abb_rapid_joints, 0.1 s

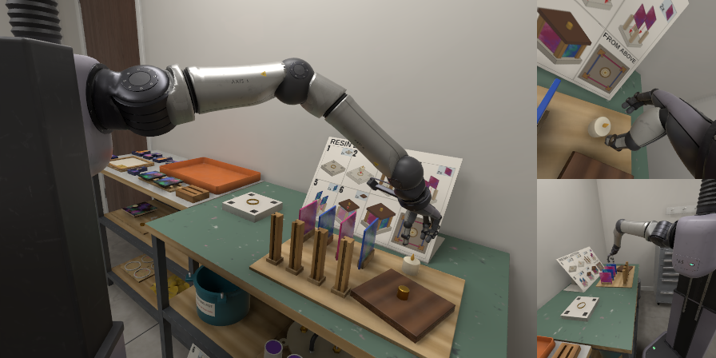R joints 130 67 -70 64 90 -31 -78, 121 -749 100, 0 1 -100, 34 -94 -1, 52, tips 13 7 105, 20 71 106, 5 72 105, -9 34 56. Torso joints 827. Base. Camera -489 -349 438, 95 -6 -31, -5 -100 4
MoveAbsJ [130.4,67.5,-69.9,63.7,89.8,-30.8,-78.2], vmax, fine, tool0;
g_MoveTo 51.8;
Set_thumb [12.6,7.1,104.5];
Set_index [19.7,71.5,105.5];
Set_middle [5.2,71.7,105.4];
Set_ring [-8.7,34.0,55.9];
Set_torso [827.1];
Set_base [0.0,0.0,0.0];

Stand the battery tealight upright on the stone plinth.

MoveAbsJ [129.5,71.5,-64.8,60.4,88.6,-27.3,-79.7], vmax, fine, tool0;
g_MoveTo 52.2;
Set_thumb [12.7,6.9,104.5];
Set_index [19.7,71.6,105.5];
Set_middle [5.2,72.3,105.4];
Set_ring [-8.7,33.2,55.3];
Set_base [0.2,0.0,0.0];
